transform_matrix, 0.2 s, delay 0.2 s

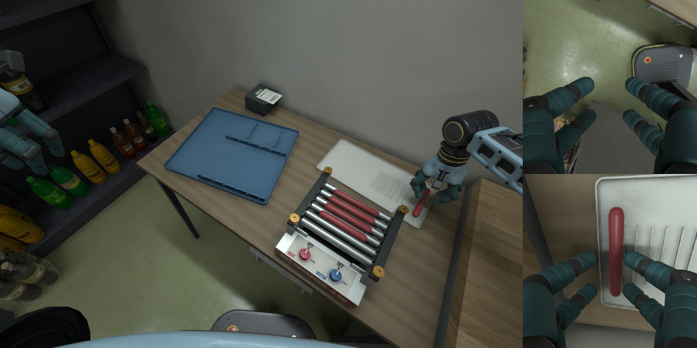R 493 -438 796, -12 -17 -98, 57 79 -21, 25, tips 19 -20 131, 19 21 131, -19 21 131, -19 -21 131. L 330 383 1069, 0 -1 -100, -13 -99 0, 28, tips 19 22 131, 19 -22 131, -19 -22 131, -19 22 131. Base. Camera 126 6 1344, 58 5 -81, 8 -100 0
right matrix: -0.809 0.574 -0.125 0.493 0.587 0.792 -0.169 -0.438 0.002 -0.210 -0.978 0.796; gripper: 0.025; thumb: 0.019 -0.020 0.131; index: 0.019 0.021 0.131; middle: -0.019 0.021 0.131; ring: -0.019 -0.021 0.131
left matrix: 0.992 -0.128 0.002 0.330 -0.128 -0.992 -0.005 0.383 0.003 0.005 -1.000 1.069; gripper: 0.028; thumb: 0.019 0.022 0.131; index: 0.019 -0.022 0.131; middle: -0.019 -0.022 0.131; ring: -0.019 0.022 0.131
base: 0.000 0.000 0.000

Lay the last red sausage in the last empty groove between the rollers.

right matrix: -0.815 0.567 -0.124 0.492 0.580 0.796 -0.171 -0.436 0.002 -0.211 -0.977 0.778; thumb: 0.019 -0.019 0.131; index: 0.019 0.020 0.131
left index: 0.019 -0.023 0.131; ring: -0.019 0.021 0.131
